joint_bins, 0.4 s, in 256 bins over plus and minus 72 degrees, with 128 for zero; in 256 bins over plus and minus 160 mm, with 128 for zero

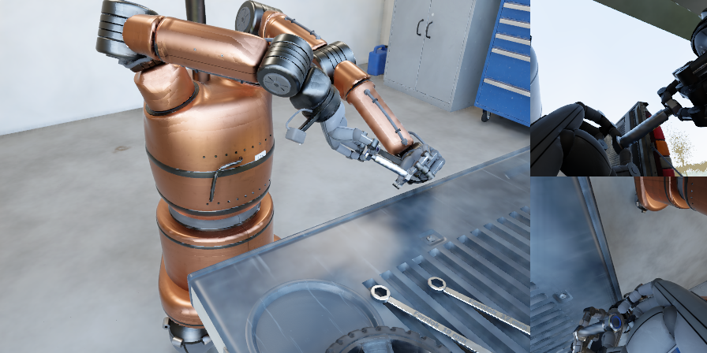R joints 23 62 55 68 144 -50 14, 663 -45 978, 77 50 -39, -60 38 -71, 17, tips 14 19 91, 14 60 91, 5 37 60, -8 34 53. L joints -6 93 -34 35 -32 -80 78, 718 -25 953, 31 -95 -10, -52 -8 -85, 7, tips 14 -25 90, 15 -52 91, 5 -38 52, -8 -36 47. Torso joints 67. Camera 1070 -562 1326, -69 50 -52, 59 81 -1

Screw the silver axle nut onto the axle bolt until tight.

124 118 120 139 112 132 124 51 128 128 128 128 128 128 128 128 128 128 128 129 128 128 128 128 128 128 128 0 128 128 128 128 128 128 128 128 128 128 128 128 128
